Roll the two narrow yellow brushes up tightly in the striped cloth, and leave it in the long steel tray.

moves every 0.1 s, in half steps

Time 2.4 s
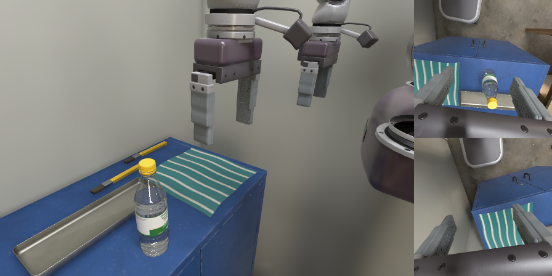C525 R564542394500600500434500424094e607430389 L508538338499600500435500424094e551429322

R502498500 L502498500
B502500495
B506499483
B511497468
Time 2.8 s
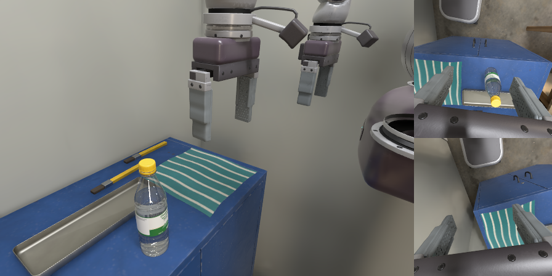C525 R565542396500600501432501427094e607430390 L507538342499600501433500426094e550429324

B515496454
R500502508 B519495442
B522494434
B523494432
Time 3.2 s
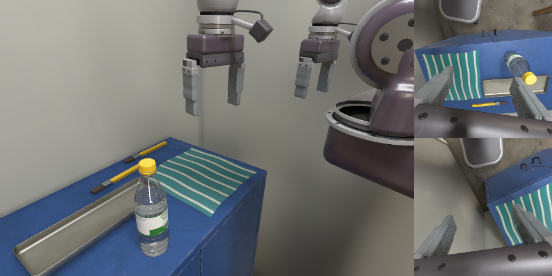C525 R571543412500600500420500440094e611430397 L504538370499600500420500440094e544429342

B523494434
B521494439
B517495448
B513497461
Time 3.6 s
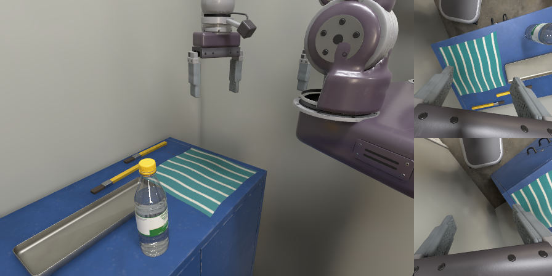C525 R579543427500600500411500455094e617430404 L506538396500600500411500454094e540429362

B508498476
hold
hold
hold
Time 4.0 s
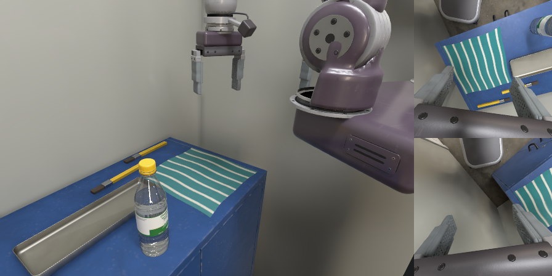C525 R581542428500600500409500458094e618430406 L507538399499600500410500457094e540429367

hold
hold
hold
hold
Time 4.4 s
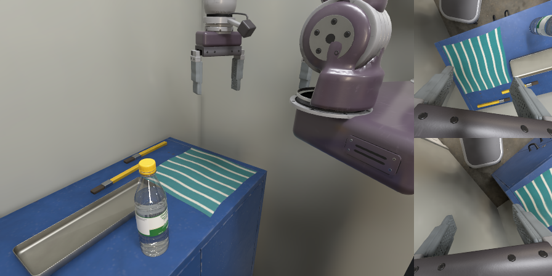C525 R581543428500600500409500458094e618430406 L507538399499600500410500457094e540429367

hold
hold
L471528506500512500494
L439558513500526500487
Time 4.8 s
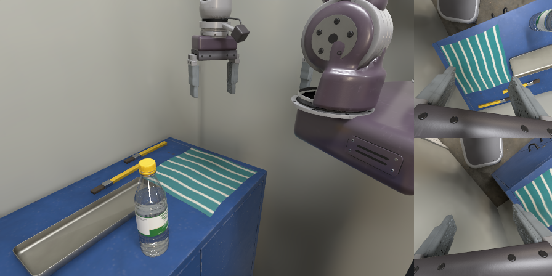C525 R582542428500600500409500458094e618430406 L503543400500600500407500463081e537430369

L426572518500530500500
L426572518500530500494
L428570518500530502500
L430568515502530502493
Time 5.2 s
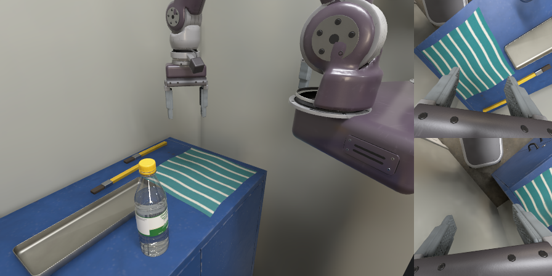C525 R581543428500600500409500458094e618430406 L486559404501600500401501485068e519441380

L429568513502530502500
L430570515501530504494
L430570517501530504500
L428568516500530502493
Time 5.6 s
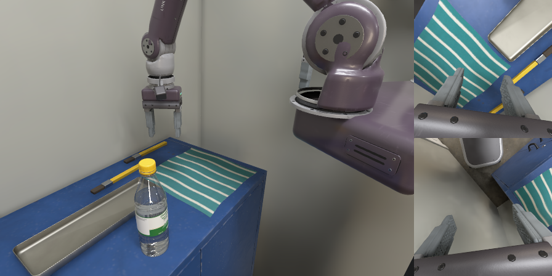C525 R581543428500600500409500458094e618430406 L470574408501600500400501507055e504457387

L428568516500530502500
L428570516502530502494
L430570515502532502500
L428568518501532504493
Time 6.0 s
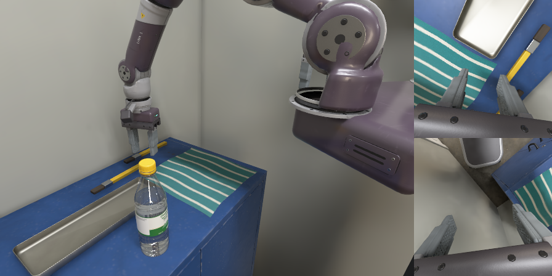C525 R581543428500600500409500458094e618430406 L454590411501600500405501530042e492475390

L428570516501530504500
L428570516501530504494
L428570518502530502500
L434564516502528502500
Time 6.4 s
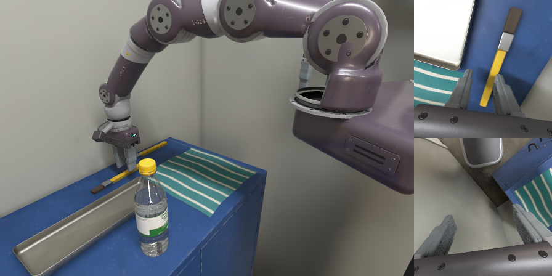C525 R581543428500600500409500458094e618430406 L438605415502600500414502551036e485500390

L459540509501518504500
L488512503501506504500
hold
L504496499
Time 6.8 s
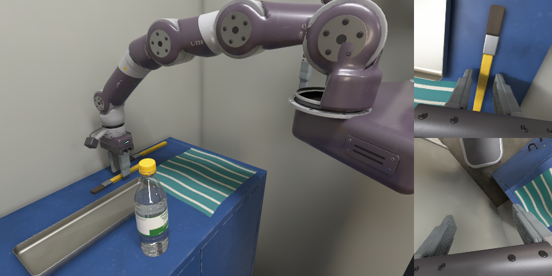C525 R581543428500600500409500458094e618430406 L434609416500600500417500555036e484510390

hold
hold
hold
L504496499
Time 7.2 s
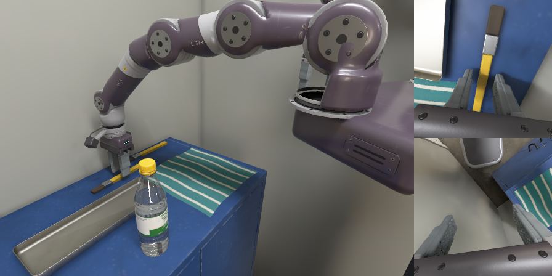C525 R581543428501600500409501458094e618430406 L434609416500600500417500555036e484510390

hold
hold
hold
hold
L496528499506500511500
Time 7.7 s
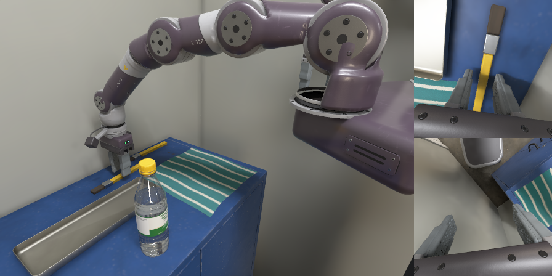C525 R581543428500600500409500458094e618430406 L434609416500600500417500555036e484510390

L491556498510498518500
L496546499507498515500
L500538498
L498542498
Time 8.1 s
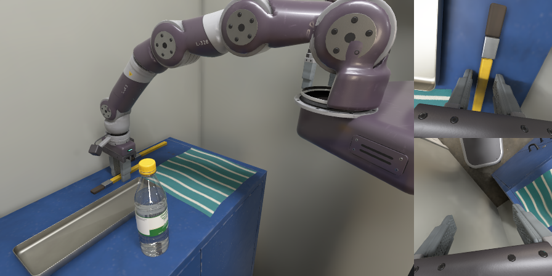C525 R583542427500600500409500458094e618430406 L434613416491599505417490555036e484512389

hold
hold
L493506504500500500500
R492500502
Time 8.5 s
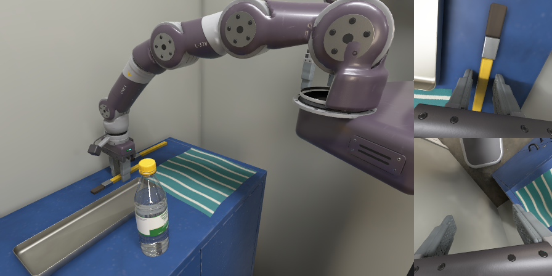C525 R582543428500600500409500458094e618430406 L434613416494600504417493555036e484513389

hold
hold
hold
L498504498
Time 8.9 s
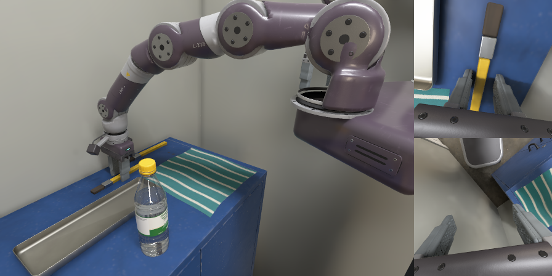C525 R581543428500600500409500458094e618430406 L433613416493600504417492555037e484512390

L500502498
L500500500
L502498500
L502496500
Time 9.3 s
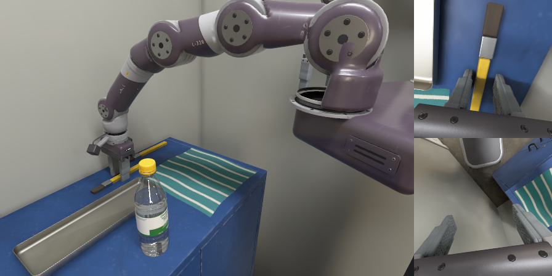C525 R581543428500600500409500458094e618430406 L433613416493600504417492555036e484511390

L502494500
L502484500
L503482497500500502500
L504498499501500504500
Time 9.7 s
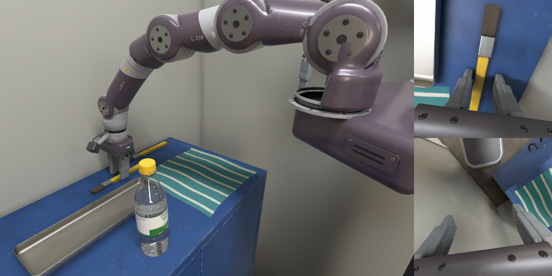C525 R581543428500600500409500458094e618430406 L433611416492600505417491555036e484508390

L504518499501500504500
L502526500
L500528500500500502500
L502536500
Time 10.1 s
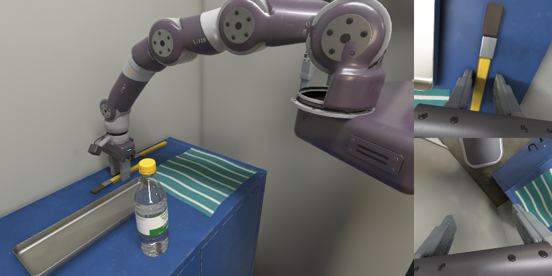C525 R582542428500600500409500458094e618430406 L433613416491599505417489555037e484511390

L502542500
hold
L495506503500500500500
hold
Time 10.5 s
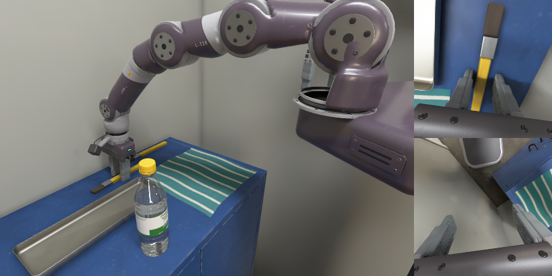C525 R582543427500600500409500458094e618430406 L433613416492600505417491555036e484512390

hold
hold
hold
L496504501
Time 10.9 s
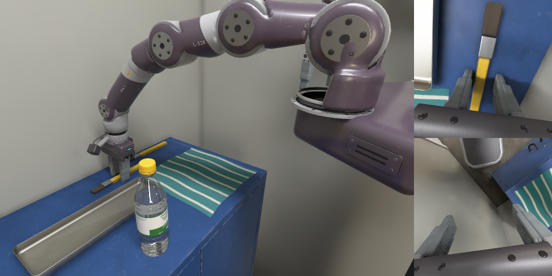C525 R581543428500600500409500458094e618430406 L433613417492600505417491555037e484512390

L498502500
L498500500
L500498500
hold
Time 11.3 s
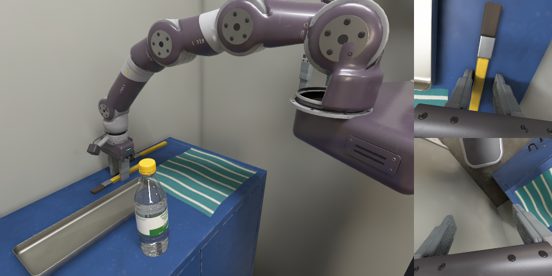C525 R581543428500600500409500458094e618430406 L432613417491600505417490555036e484510390

L504492499
L504482499
L502486500
L503508497500500502500
